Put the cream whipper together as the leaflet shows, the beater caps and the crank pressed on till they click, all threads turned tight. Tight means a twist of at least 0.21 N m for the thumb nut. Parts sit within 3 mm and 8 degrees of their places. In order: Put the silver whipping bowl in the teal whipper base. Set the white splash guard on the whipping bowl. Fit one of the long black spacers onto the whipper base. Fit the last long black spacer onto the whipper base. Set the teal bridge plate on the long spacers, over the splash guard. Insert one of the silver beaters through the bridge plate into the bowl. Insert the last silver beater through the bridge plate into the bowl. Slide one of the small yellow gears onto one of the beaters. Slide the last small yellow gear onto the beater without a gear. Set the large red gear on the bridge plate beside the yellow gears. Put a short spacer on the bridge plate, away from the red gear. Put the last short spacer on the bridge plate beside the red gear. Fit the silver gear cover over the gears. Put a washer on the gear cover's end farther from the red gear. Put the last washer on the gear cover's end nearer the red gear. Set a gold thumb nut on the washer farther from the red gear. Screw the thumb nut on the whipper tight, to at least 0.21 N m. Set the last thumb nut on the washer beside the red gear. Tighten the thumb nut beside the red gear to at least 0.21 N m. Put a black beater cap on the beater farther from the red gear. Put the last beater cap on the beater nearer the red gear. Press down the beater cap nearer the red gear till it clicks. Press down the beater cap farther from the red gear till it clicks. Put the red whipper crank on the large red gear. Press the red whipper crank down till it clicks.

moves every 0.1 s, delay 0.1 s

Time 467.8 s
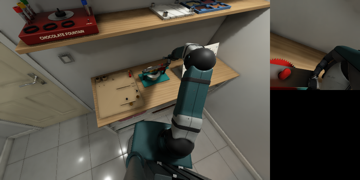C559 R579659418500600499521501598004t518533606i518559608m506544567e560562314 E510558

Rt500496501i500503500
Rt500494502i499506500
Rt500496500i499507500m500499503
Rm500499505
Rm500500505
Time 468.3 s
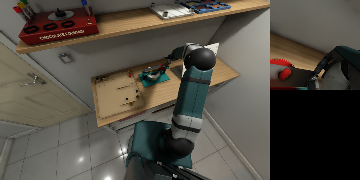C559 R579659418500600499521501598012t518528607i517565608m506544569e560562314 E510558

R500499500m500500504
R500491500
R500482500
R500477500
R500477500
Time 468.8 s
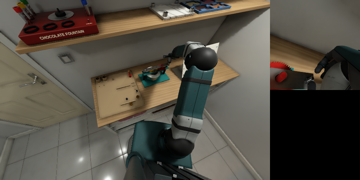C559 R579654418500600500521500598012t518528607i517567608m506543574e559561313 E510558

R500486500
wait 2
R500500500
hold
Rt500497504i499504506
Rt500487513i497516514
